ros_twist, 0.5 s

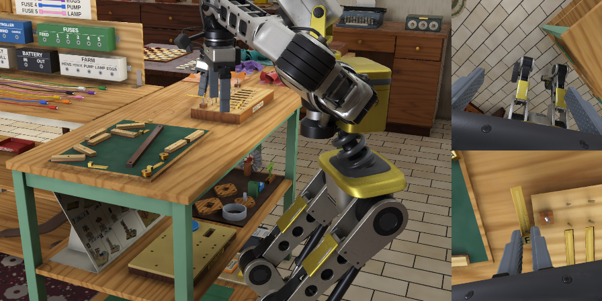R 247 -556 870, 17 -10 -98, -51 -86 0, 13. L 333 160 1040, 0 0 -100, 0 -100 0, 110. Base. Camera 571 1342 1371, -20 -92 -35, -98 21 1

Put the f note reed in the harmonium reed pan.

right_twist: {linear: {x: -0.230, y: -0.134, z: -0.006}, angular: {x: -0.01, y: 0.00, z: -0.11}}
right_gripper: {position: 0.000}
left_twist: {linear: {x: 0.000, y: 0.000, z: 0.000}, angular: {x: 0.00, y: 0.00, z: 0.00}}
left_gripper: {position: 0.110}
cmd_vel: {linear: {x: 0.000, y: 0.000}, angular: {z: 0.000}}
